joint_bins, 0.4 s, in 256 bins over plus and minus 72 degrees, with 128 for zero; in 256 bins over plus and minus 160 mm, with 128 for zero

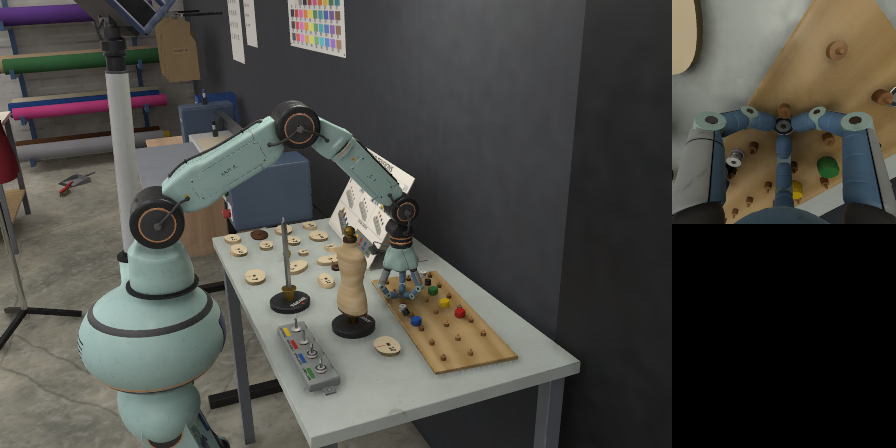R joints 5 52 83 0 41 -5, 577 -53 9, -1 0 -100, 100 -1 -1, 20, tips 0 -19 132, 15 9 131, -15 9 131. Torso joints 321. Base. Camera -75 -1384 782, 32 88 -35, 93 -35 -5

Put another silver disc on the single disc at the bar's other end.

128 122 131 128 132 128 8 128 129 127 126 127 127 129 128 128 128 128 128 128
